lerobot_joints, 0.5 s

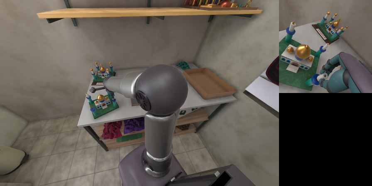R joints -14 9 -3 111 -25 25 37, 530 68 958, 2 -1 -100, 99 -12 2, 9, tips 15 33 125, 23 56 125, 6 57 126, -10 43 56, -22 42 51. Torso joints 578. Base. Camera 13 116 1466, 62 -33 -71, -47 -88 0
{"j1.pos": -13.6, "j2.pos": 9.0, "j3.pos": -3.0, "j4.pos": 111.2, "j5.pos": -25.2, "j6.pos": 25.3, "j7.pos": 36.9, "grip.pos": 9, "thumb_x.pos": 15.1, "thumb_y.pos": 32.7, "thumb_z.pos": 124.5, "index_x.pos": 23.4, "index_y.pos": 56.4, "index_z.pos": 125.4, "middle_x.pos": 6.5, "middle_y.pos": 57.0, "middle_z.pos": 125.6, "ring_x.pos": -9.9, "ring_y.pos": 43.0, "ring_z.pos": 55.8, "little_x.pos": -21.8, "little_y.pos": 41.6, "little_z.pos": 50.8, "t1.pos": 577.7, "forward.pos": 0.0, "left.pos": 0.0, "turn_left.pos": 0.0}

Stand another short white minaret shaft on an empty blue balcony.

{"j1.pos": -14.2, "j2.pos": 10.3, "j3.pos": -3.8, "j4.pos": 112.3, "j5.pos": -27.1, "j6.pos": 22.9, "j7.pos": 39.2, "grip.pos": 0, "thumb_x.pos": 14.1, "thumb_y.pos": 41.7, "thumb_z.pos": 121.5, "index_x.pos": 23.4, "index_y.pos": 53.4, "index_z.pos": 124.4, "middle_x.pos": 5.5, "middle_y.pos": 51.0, "middle_z.pos": 122.6, "ring_x.pos": -10.3, "ring_y.pos": 42.6, "ring_z.pos": 55.9, "little_x.pos": -21.2, "little_y.pos": 40.8, "little_z.pos": 51.4, "t1.pos": 577.7, "forward.pos": 0.0, "left.pos": 0.2, "turn_left.pos": 0.0}
